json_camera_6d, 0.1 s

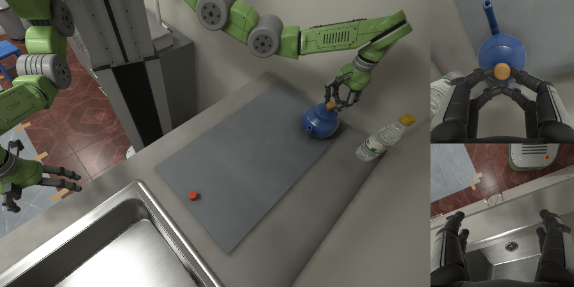R -459 133 564, -5 55 83, 91 -31 27, 126, tips 18 -74 147, 18 74 147, -18 74 147, -18 -74 147. L 427 -145 734, -5 56 83, -47 -75 47, 21, tips 18 18 146, 18 -19 146, -18 -5 141, -18 5 141. Base. Camera 652, 5 -56 -83
{"right": {"position": [-0.459, 0.133, 0.564], "rotation": [-0.403, -0.773, 0.490, 0.913, -0.308, 0.266], "gripper": 0.126, "thumb": [0.018, -0.074, 0.147], "index": [0.018, 0.074, 0.147], "middle": [-0.018, 0.074, 0.147], "ring": [-0.018, -0.074, 0.147]}, "left": {"position": [0.427, -0.145, 0.734], "rotation": [-0.883, 0.363, -0.298, -0.467, -0.746, 0.474], "gripper": 0.021, "thumb": [0.018, 0.018, 0.146], "index": [0.018, -0.019, 0.146], "middle": [-0.018, -0.005, 0.141], "ring": [-0.018, 0.005, 0.141]}, "base": [0.000, 0.000, 0.000]}

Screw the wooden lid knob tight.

{"right": {"position": [-0.459, 0.133, 0.564], "rotation": [-0.403, -0.773, 0.490, 0.913, -0.309, 0.265], "gripper": 0.126, "thumb": [0.018, -0.074, 0.147], "index": [0.018, 0.074, 0.147], "middle": [-0.018, 0.074, 0.147], "ring": [-0.018, -0.074, 0.147]}, "left": {"position": [0.428, -0.137, 0.733], "rotation": [-0.999, -0.025, -0.048, -0.006, -0.832, 0.554], "gripper": 0.007, "thumb": [0.018, -0.002, 0.137], "index": [0.018, 0.010, 0.133], "middle": [-0.018, 0.008, 0.135], "ring": [-0.018, -0.008, 0.135]}, "base": [0.000, 0.000, 0.000]}
